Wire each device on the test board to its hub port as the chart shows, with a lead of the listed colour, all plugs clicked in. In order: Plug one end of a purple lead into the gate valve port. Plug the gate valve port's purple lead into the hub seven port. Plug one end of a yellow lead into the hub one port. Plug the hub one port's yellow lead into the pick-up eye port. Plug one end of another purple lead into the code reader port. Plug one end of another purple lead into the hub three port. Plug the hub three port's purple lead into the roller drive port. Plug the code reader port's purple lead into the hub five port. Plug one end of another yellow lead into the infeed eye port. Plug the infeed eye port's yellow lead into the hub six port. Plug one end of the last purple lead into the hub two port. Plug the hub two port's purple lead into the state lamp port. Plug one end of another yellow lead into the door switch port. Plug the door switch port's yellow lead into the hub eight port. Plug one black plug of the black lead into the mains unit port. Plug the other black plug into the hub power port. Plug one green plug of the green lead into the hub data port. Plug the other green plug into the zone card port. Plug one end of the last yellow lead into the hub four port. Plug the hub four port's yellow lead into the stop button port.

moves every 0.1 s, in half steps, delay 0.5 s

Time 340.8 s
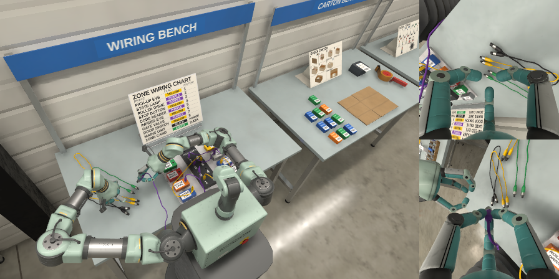C551 R444779413436573475562568538008t500486646i510506646m491505646e537759464 L415794390518598511417521448030t500522632i520489633m480489633e396727314

R493368494525526513500
R495374493522524512500e485390459
R496382495517520510500
R498396496512514508500
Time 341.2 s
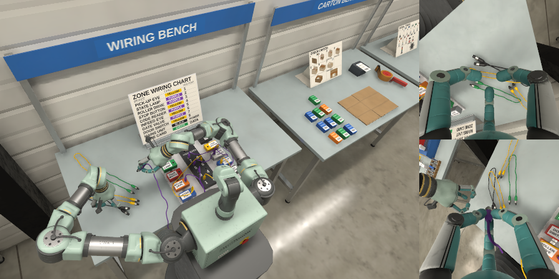C551 R446757415429570494563567539008t500486646i510506646m491505646e535736463 L408793384501600500416501446030t500522632i520489633m480489633e397724315

R501406497
R502416499
R504422498
R504424498 L504498498
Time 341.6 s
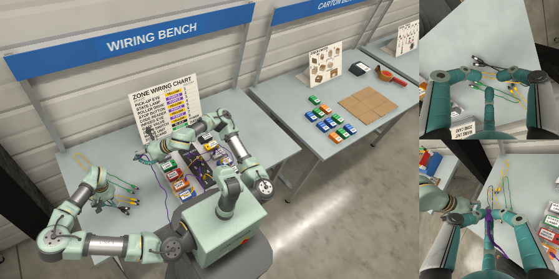C551 R444737415425565513564566539008t500486646i510506646m491505646e533718457 L408793384500600500416500446030t500522632i520489633m480489633e397724316

R504426498
R504426498
R504426498
R504434498
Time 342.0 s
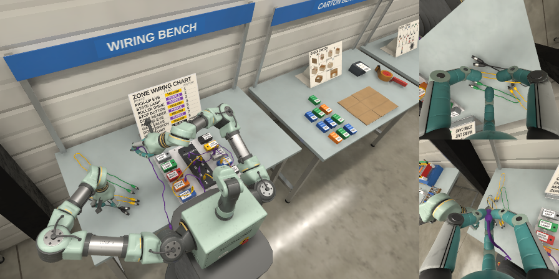C551 R444725415424562519564567539008t500486646i510506646m491505646e533710453 L408793384500600500416500446030t500522632i520489633m480489633e397724316

R504444498
R504472498
R504500498
R504540500
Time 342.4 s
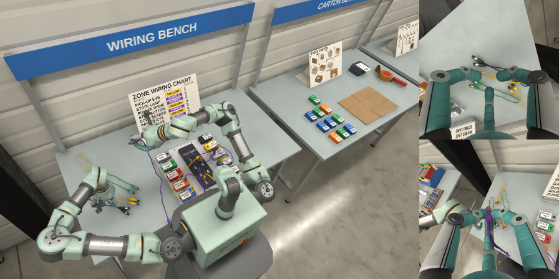C551 R444714415424562519564567539008t500486646i510506646m491505646e534703450 L408793384500600500416500446030t500522632i520489633m480489633e397724316

R504570500
R505592502e488560533
R506604504500500496500e489566535
R515612515499498487500e493568535
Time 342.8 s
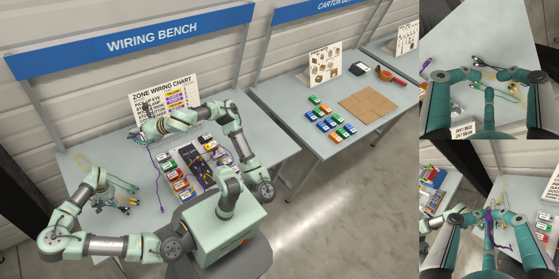C551 R444705415424562519564567539008t500486646i510506646m491505646e535698447 L408793384500600500416500446030t500522632i520489633m480489633e397724316

R526620531497496473500
R538628549496492458500
R547634565496490448500
R550638574494488440500
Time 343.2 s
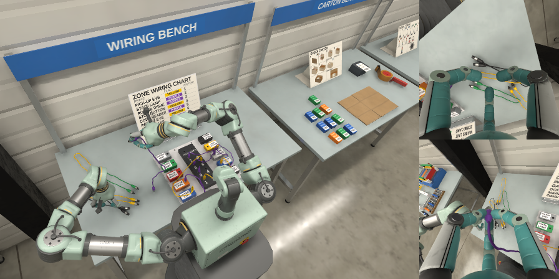C551 R444715415424562519564567539008t500486646i510506646m491505646e534705451 L408793384500600500416500446030t500522632i520489633m480489633e397724316

R554640579493486436500
R554640579490486435500
R554640579490486435500
R554640579489486437500e495548513
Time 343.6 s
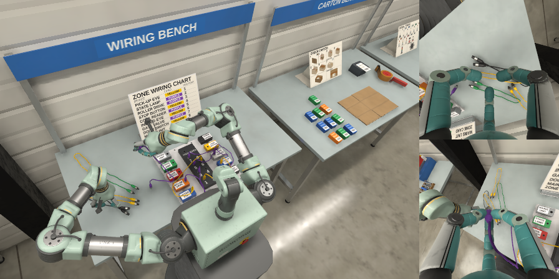C551 R446732418430570517570560539008t500486646i510506646m491505646e535712455 L408793384500600500416500446030t500522632i520489633m480489633e397724316

R554638577489486437500e486548508
R548622569489486446500
R541600557490488454500
R528566536494492470500
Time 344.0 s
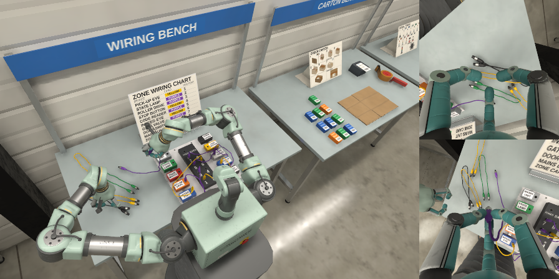C551 R454754430456589511583536543008t500486646i510506646m491505646e538719460 L408793384500600500416500446030t500522632i520489633m480489633e397724316

R518536518
R509514507500498494500
hold
hold
